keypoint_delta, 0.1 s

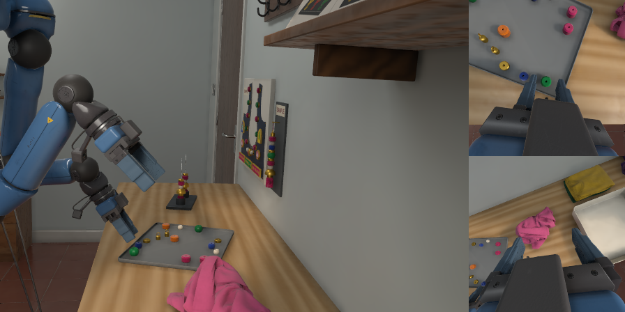R -156 199 889, 70 71 -2, -3 0 -100, 94. L -274 448 1241, 57 82 4, 6 0 -100, 40. Camera 515, 1 16 99, 100 -5 0

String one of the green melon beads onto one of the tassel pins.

R500500500 L502501500499500500499501500
